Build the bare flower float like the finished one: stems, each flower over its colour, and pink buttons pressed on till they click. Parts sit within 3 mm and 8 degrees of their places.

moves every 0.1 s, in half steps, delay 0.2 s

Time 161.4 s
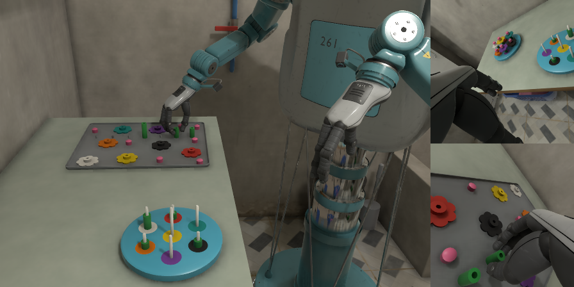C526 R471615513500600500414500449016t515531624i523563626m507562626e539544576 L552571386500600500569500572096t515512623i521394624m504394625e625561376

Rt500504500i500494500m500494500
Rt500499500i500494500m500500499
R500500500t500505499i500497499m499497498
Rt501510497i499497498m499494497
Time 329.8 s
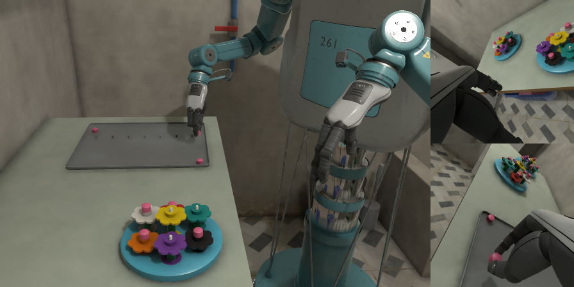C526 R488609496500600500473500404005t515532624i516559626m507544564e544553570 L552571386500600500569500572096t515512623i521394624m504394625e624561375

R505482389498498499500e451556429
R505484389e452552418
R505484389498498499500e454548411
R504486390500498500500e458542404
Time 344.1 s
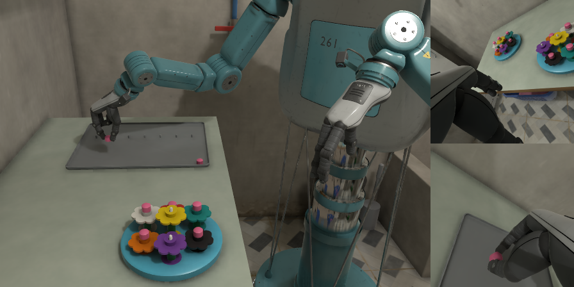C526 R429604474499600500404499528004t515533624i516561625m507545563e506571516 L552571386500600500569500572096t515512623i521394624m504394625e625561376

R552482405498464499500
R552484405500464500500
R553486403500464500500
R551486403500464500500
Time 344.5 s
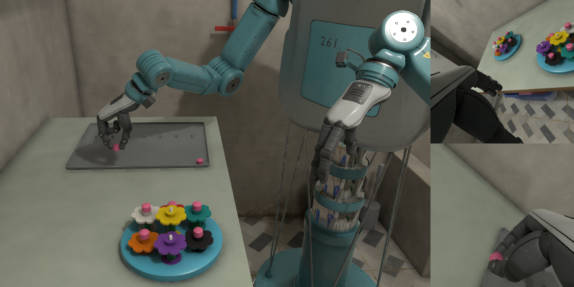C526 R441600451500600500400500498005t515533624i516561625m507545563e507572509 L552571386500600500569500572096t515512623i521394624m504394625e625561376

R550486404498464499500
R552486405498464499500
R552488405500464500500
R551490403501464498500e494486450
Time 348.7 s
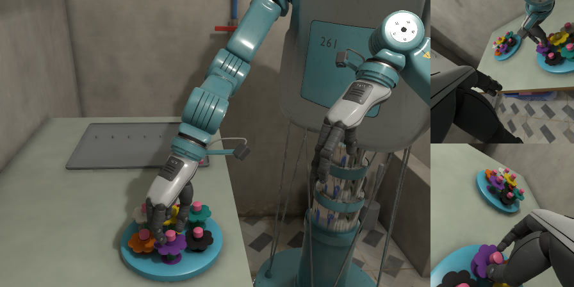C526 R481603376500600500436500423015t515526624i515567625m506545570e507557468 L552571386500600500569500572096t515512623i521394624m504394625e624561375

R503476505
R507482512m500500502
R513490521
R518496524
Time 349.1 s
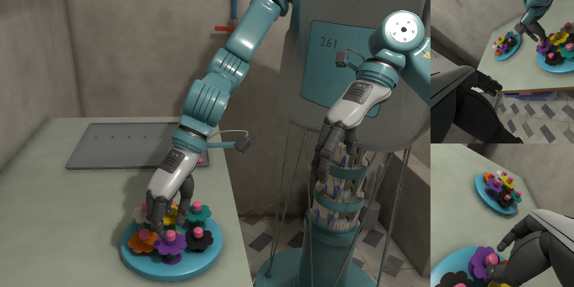C526 R482599377500600500436499423015t515526624i515568625m506545572e506557469 L552571386500600500569500572096t515512623i521394624m504394625e624561375

R512500516m500499501
hold
R502500501m500499501
hold
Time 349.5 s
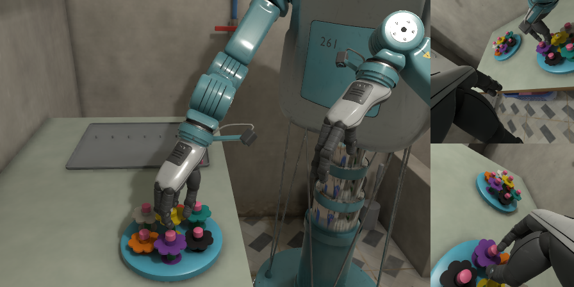C526 R484599381500600500436499423015t515526624i515567625m506544573e506560473 L552571386500600500569500572096t515512623i521394624m504394625e624561375

R500500500
hold
R498502499
R500506500
R500516500
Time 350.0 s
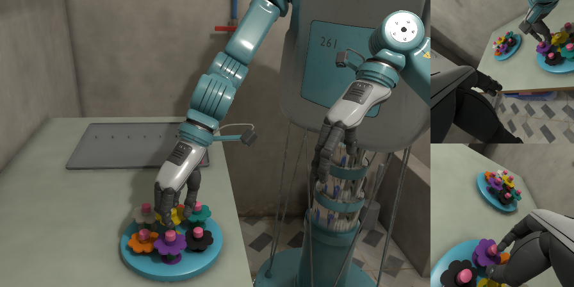C526 R484599381500600500436500423014t515526624i515567625m506543574e506560473 L552571386500600500569500572096t515512623i521394624m504394625e624561375

R502524501
R501532502
R503542505i499502501
R501542509i499504502
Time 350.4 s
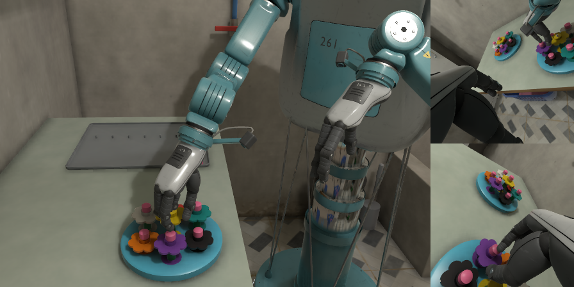C526 R484600381499600499436498423014t515526624i515566624m506543574e507560473 L552571386500600500569500572096t515512623i521394624m504394625e624561375

R503536509i499506502
R501514509i499507503
R500494506i499507503
R499490504i500506502
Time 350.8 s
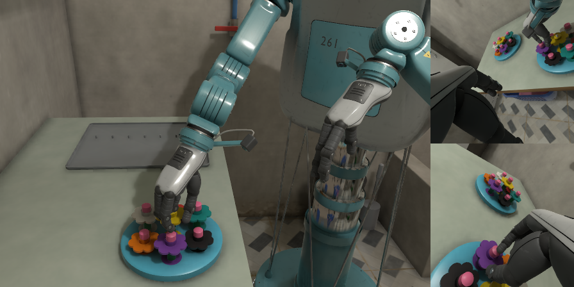C526 R484601380498600496436496423013t515526624i515564624m506543574e507561473 L552571386500600500569500572096t515512623i521394624m504394625e625561376

Ri500505501
Ri500499499
Ri500497499
R500498500
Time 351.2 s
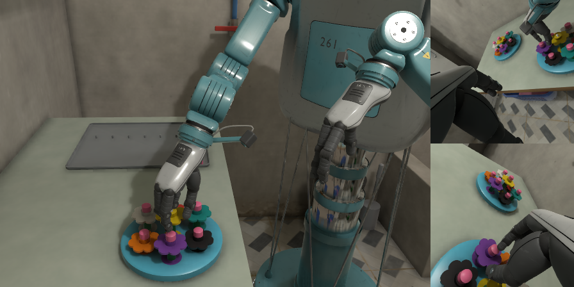C526 R484599381500600499436499423016t515526624i515571627m506543574e506560473 L552571386500600500569500572096t515512623i521394624m504394625e624561375

R500488513
R501478530500502500500
R504480562500508500500e485520550
R505486587500514500500e478524573
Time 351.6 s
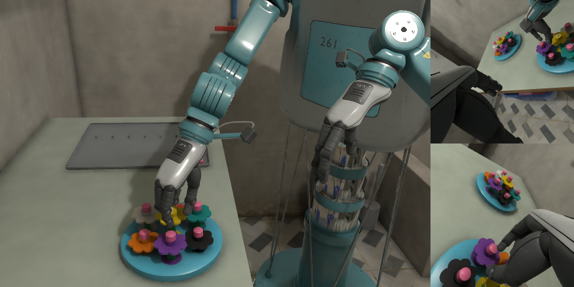C526 R484597384500600499436499424015t515526624i515568626m506543574e506561475 L552571386500600500569500572096t515512623i521394624m504394625e624561375

R506496602502516501500e483526585
R508504605502518499500e493526586
R508508605501518498500
R507510607501518498500
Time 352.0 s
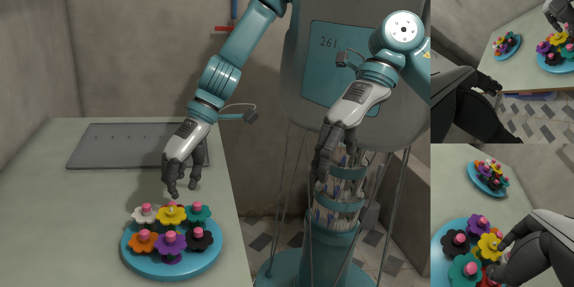C526 R486595404499600499427499431015t515526624i515568626m506543574e502567492 L552571386500600500569500572096t515512623i521394624m504394625e625561376

R507514607502518501500
R505516606502518501500
R505518606502518499500
R508520605502518499500
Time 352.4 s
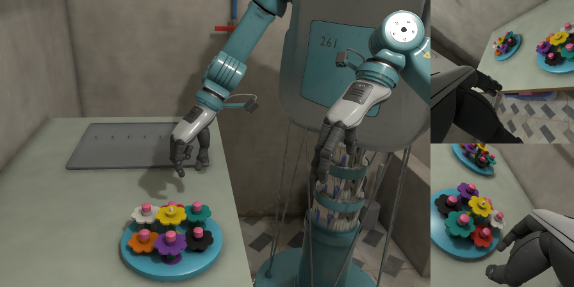C526 R487597424500600499420499440015t515526624i515568626m506543574e504570507 L552571386500600500569500572096t515512623i521394624m504394625e625561376

R508522605502518501500
R508524603500518500500e516482599
R506528602500518500500e514472598
R506530598500518500500
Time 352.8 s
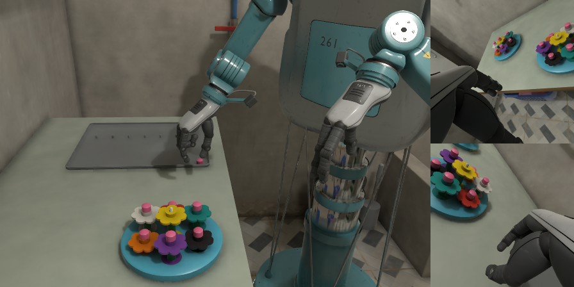C526 R489601446500600500413500451015t515526624i515568626m506543574e508570528 L552571386500600500569500572096t515512623i521394624m504394625e625561376

R506534590502514501500
R506536575502510499500
R503534551
R501528530500504500500
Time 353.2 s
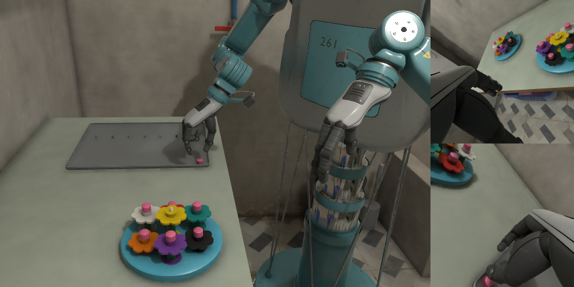C526 R490609468500600500408500462015t515526624i515568626m506543574e512561551 L552571386500600500569500572096t515512623i521394624m504394625e624561375

R500518513
hold
hold
hold
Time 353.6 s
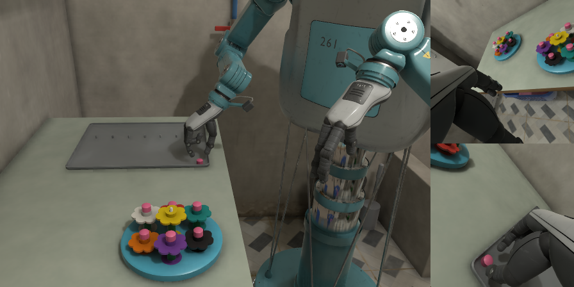C526 R491613472500600500407500464015t515526624i515568626m506543574e514560555 L552571386500600500569500572096t515512623i521394624m504394625e624561375

R501502498
R503506497
R503508497
R501510498
R501512498
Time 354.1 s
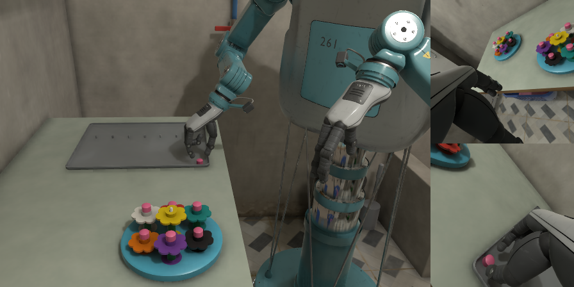C526 R491614471500600500407500464015t515526624i515568626m506543574e514560554 L552571386500600500569500572096t515512623i521394624m504394625e624561375

R500510500
R500510500
R500510500
R500510500
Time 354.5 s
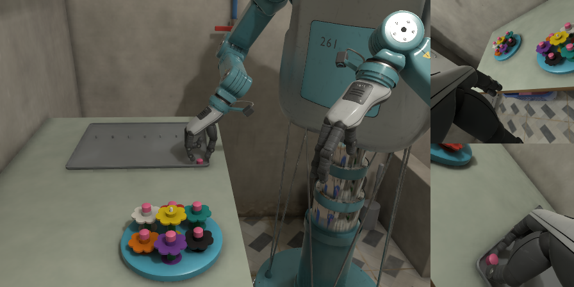C526 R491616471500600500407500464015t515526624i515568626m506543574e515561554 L552571386500600500569500572096t515512623i521394624m504394625e624561375

R500510500
R500500500
hold
hold
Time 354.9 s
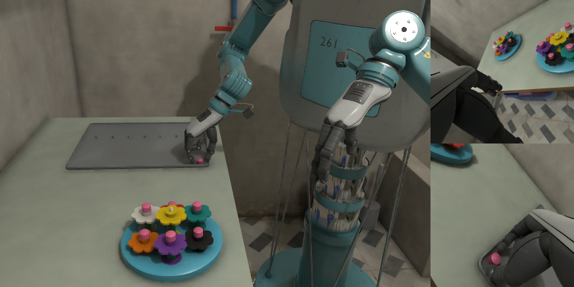C526 R491617471501600500407500464015t515526624i515568626m506543574e515561554 L552571386500600500569500572096t515512623i521394624m504394625e624561375

hold
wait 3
R500492500t501500501
R499484502
R499482502
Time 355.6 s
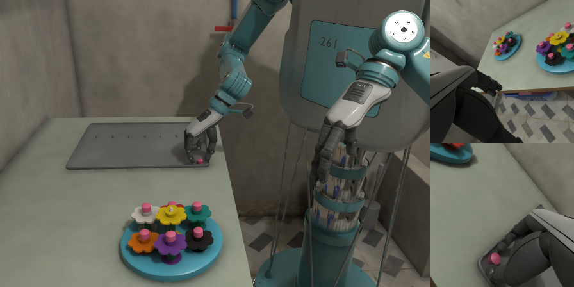C526 R491617471500600500407500464015t515526624i515568626m506543574e515561554 L552571386500600500569500572096t515512623i521394624m504394625e624561375

R500484500
R501488498
hold
R500500500
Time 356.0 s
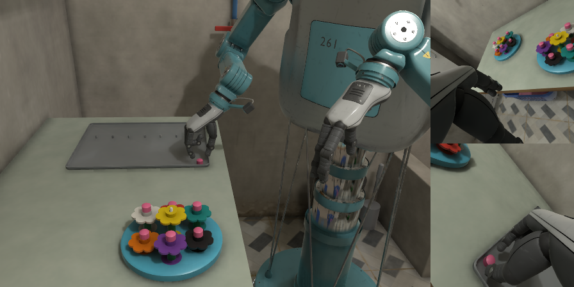C526 R491613471500600500407500464015t515526625i515568626m506543574e514561554 L552571386500600500569500572096t515512623i521394624m504394625e624561375

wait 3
R500502500t500504499i500497499
R498506501t500509498i501493498m500500499
R498510501t500504499i500498499m500500501
R498510499t500506498i500495499m500500499
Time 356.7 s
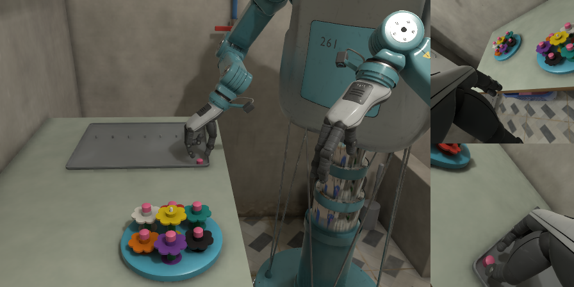C526 R491614471500600500407500464010t516529624i515565625m506543574e515560554 L552571386500600500569500572096t515512623i521394624m504394625e624561375

R500510500t501508498i501492499m500500497
R500510500t500509497i501490497
R500510500t499493502i499504502m500500502
R500510500i499508502m500500502
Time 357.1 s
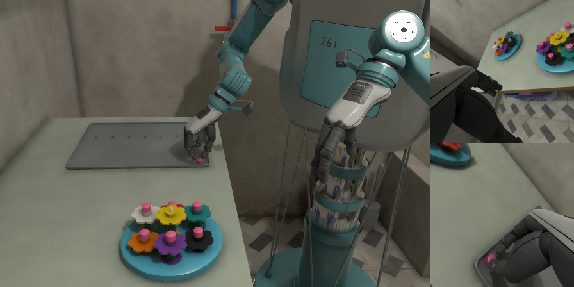C526 R490616471500600500407500464000t516537622i516559624m507543572e515561554 L552571386500600500569500572096t515512623i521394624m504394625e624561375

R500510500m500500502
R500510500m500500501
R500508500t500499500
hold
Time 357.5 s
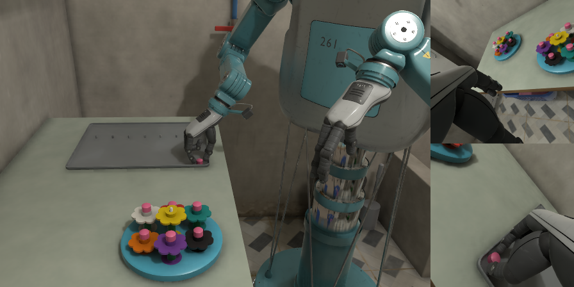C526 R491618471500600500407500464010t515528625i516565625m507543574e516561554 L552571386500600500569500572096t515512623i521394624m504394625e624561375

hold
hold
Rt500505500i500496500
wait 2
Rt501500500i500499500
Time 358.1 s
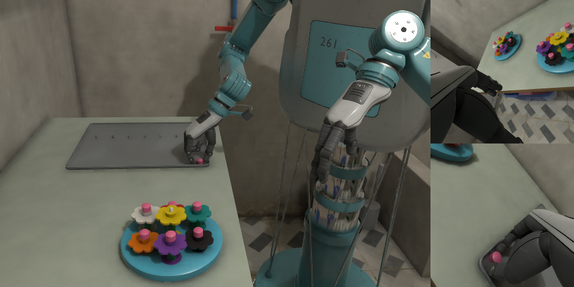C526 R491619471500600500407500464009t515530624i516564625m507543574e516561554 L552571386500600500569500572096t515512623i521394624m504394625e624561375

Rt501505498i501495498m500500499
Rt501510497i501490497m500500497
Rt501513496i502488496
Rm500500497
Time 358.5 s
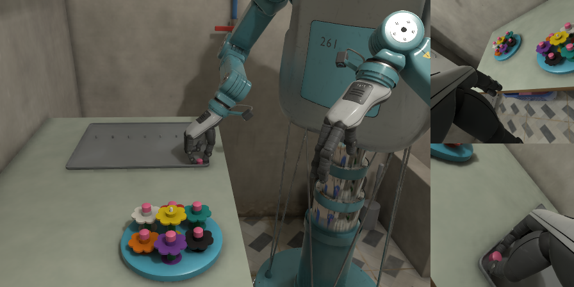C526 R491619471500600500407500464005t515533624i516562625m507543574e516562554 L552571386500600500569500572096t515512623i521394624m504394625e624561375

R500494500m500500497
R501482498m500500497
R498470480500494500500m500500497
R493462448500488500500m500500497
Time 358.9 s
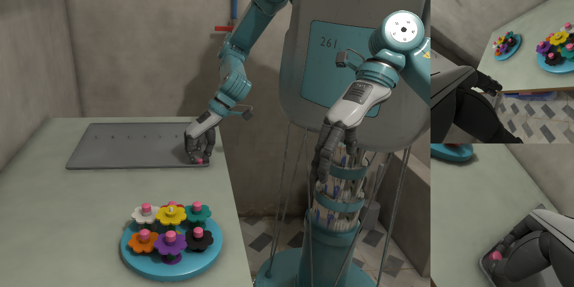C526 R491618471500600500407500464004t515534624i516561625m507543570e516561554 L552571386500600500569500572096t515512623i521394624m504394625e624561375

R489460419500480500500
R488460402500472500500m500500497e457524422
R485462397500466500500
R484464395500464500500
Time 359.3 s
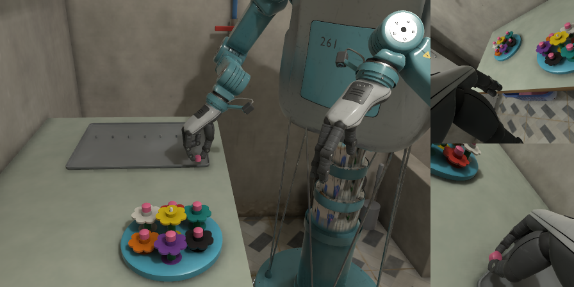C526 R489610459500600500411500453004t515534624i516561625m507543566e509566542 L552571386500600500569500572096t515512623i521394624m504394625e624561375

R487468392500464500500m500501498
R487470392500464500500
R487470392498464499500
R485472391498464499500
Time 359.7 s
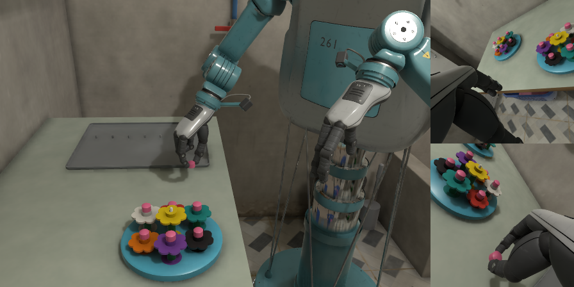C526 R486603439500600501424500435004t515534624i516561625m507544564e503568528 L552571386500600500569500572096t515512623i521394624m504394625e624561375

R485474391498464499500
R485476391498464499500
R486480395500468500500
R486486402500474500500
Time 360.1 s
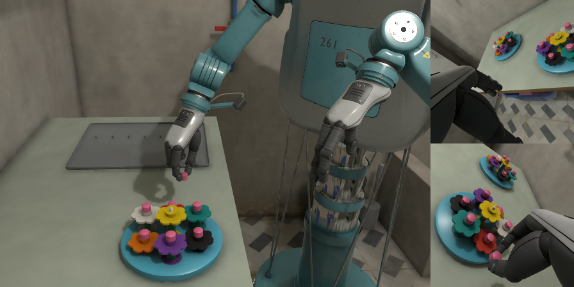C526 R483597413500600500447500415004t515534624i516561625m507544563e495564502 L552571386500600500569500572096t515512623i521394624m504394625e624561375

R491494420498482499500
R494504446498490499500
R496508472
R497504489
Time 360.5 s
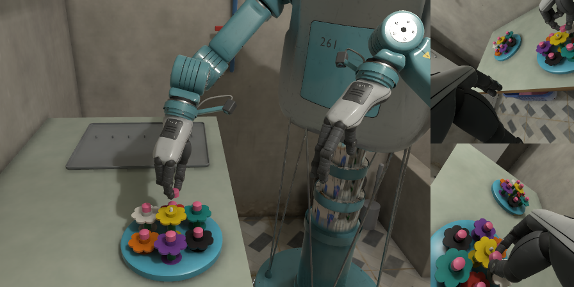C526 R481594394500600501463501407004t515534624i516561625m507544563e494558486 L552571386500600500569500572096t515512623i521394624m504394625e624561375

R499502498
hold
hold
hold
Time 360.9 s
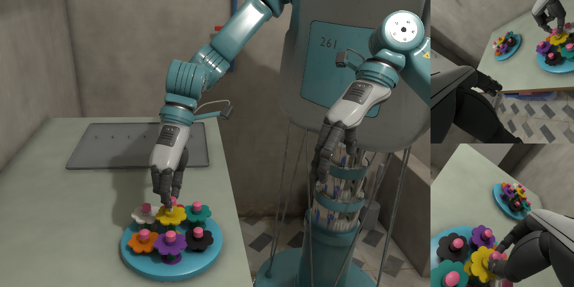C526 R480595391500600500464500407004t515534624i516561625m507544563e495558485 L552571386500600500569500572096t515512623i521394624m504394625e624561375

hold
R499502502
R498506501
R498508499
R500510500
R502510501
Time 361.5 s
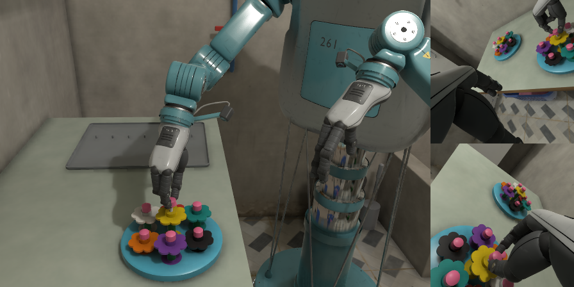C526 R480596391500600500463500407004t515534624i516561625m507544563e495558485 L552571386500600500569500572096t515512623i521394624m504394625e624561375

R500508500
R500508500
R500508500
R500506500
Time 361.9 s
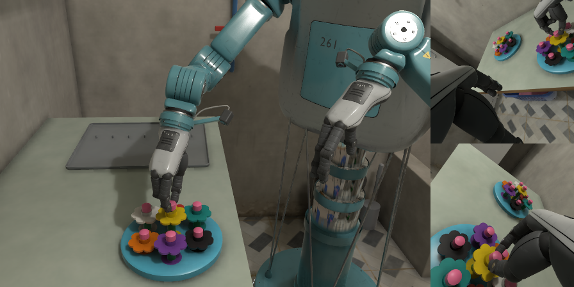C526 R480598391500600500463500407004t515534624i516561625m507544563e495559485 L552571386500600500569500572096t515512623i521394624m504394625e624561375

hold
hold
Rt501508498i501491498
Rt500503499i500497499
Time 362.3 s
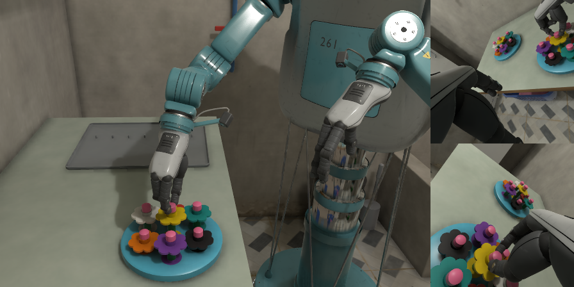C526 R480599391500600500463500407004t515534624i516561625m507544563e496559485 L552571386500600500569500572096t515512623i521394624m504394625e624561375

Rt500499500i500501500
Rt500499500i500501500
Rt500498500i500502500
Rt500498500i500502500
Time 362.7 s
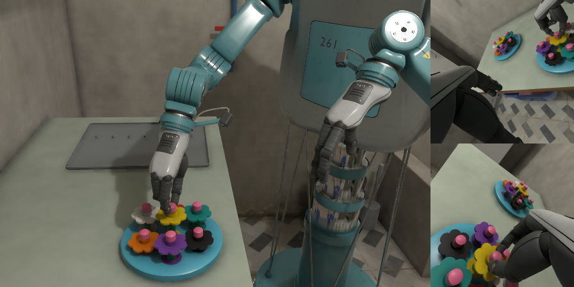C526 R480599391500600500463500407006t515532624i516563625m507544563e496559485 L552571386500600500569500572096t515512623i521394624m504394625e624561375

Rt500496500i500503500
Rt500496500m500499503
Rt500496500m500500506
Ri499501500m500499507
